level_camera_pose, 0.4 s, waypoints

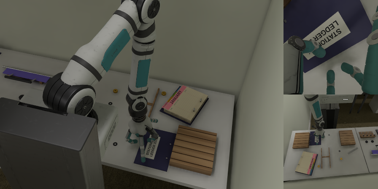R 28 1101 848, 12 99 -2, -96 12 27, 44, tips 0 -30 133, 111 -36 131, 17 25 133, -18 24 133, -113 -37 129. Base. Camera 1135, 2 69 72, 100 -2 0
R507775462512599498404512527044t500500500i500500500m500500500r500500500l500500500 B500500500

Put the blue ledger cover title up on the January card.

R507784462508600498404509528044i502499498
